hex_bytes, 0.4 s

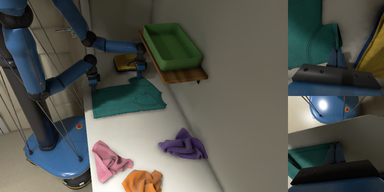R -249 944 999, 0 100 0, -23 0 97, 6. L 33 944 1154, 0 100 0, -23 0 97, 6. Base. Camera 1759, 5 70 72, 100 -7 0

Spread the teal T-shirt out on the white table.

7FF7EB7FF800800800FC28057E78018047EE7F6FD3800800800
